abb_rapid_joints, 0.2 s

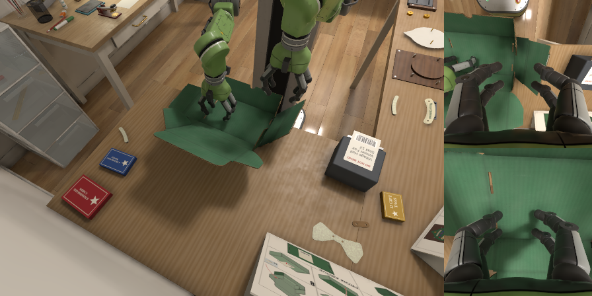R joints -18 -3 38 67 134 128 63, 482 -63 831, 0 0 -100, 0 100 0, 51, tips 19 -33 146, 18 35 148, -18 33 146, -18 -38 148. L joints -9 -25 79 65 105 165 23, 449 138 978, 0 -1 -100, 1 100 -1, 52, tips 18 33 146, 18 -34 146, -18 -34 146, -18 33 146. Torso joints 753. Base. Camera 946 220 1463, -45 -27 -85, -44 90 -6
T_ROB_R: MoveAbsJ [-18.4,-3.0,38.2,66.8,134.4,128.0,62.6], vmax, fine, tool0;
T_ROB_R: g_MoveTo 51.5;
T_ROB_R: Set_thumb [18.9,-32.9,146.4];
T_ROB_R: Set_index [18.4,34.6,148.2];
T_ROB_R: Set_middle [-18.4,32.7,146.5];
T_ROB_R: Set_ring [-18.4,-38.3,148.0];
T_ROB_L: MoveAbsJ [-9.2,-24.6,78.5,64.6,105.1,165.1,23.3], vmax, fine, tool0;
T_ROB_L: g_MoveTo 51.9;
T_ROB_L: Set_thumb [18.4,33.5,146.2];
T_ROB_L: Set_index [18.4,-34.4,146.5];
T_ROB_L: Set_middle [-18.4,-33.6,146.3];
T_ROB_L: Set_ring [-18.4,33.3,146.3];
Set_torso [752.8];
Set_base [0.0,0.0,0.0];

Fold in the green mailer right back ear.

T_ROB_R: MoveAbsJ [-16.5,-7.9,50.0,67.8,124.6,141.9,50.7], vmax, fine, tool0;
T_ROB_R: g_MoveTo 49.8;
T_ROB_R: Set_index [18.4,32.8,146.9];
T_ROB_R: Set_middle [-18.4,33.0,146.7];
T_ROB_R: Set_ring [-18.4,-34.5,146.4];
T_ROB_L: MoveAbsJ [-13.4,-18.7,74.0,63.1,105.1,164.8,27.7], vmax, fine, tool0;
T_ROB_L: g_MoveTo 50.8;
T_ROB_L: Set_thumb [18.4,33.7,146.7];
T_ROB_L: Set_index [18.4,-33.1,146.5];
T_ROB_L: Set_middle [-18.4,-33.3,146.3];
T_ROB_L: Set_ring [-18.4,32.6,146.7];
Set_base [0.0,-0.1,0.0];
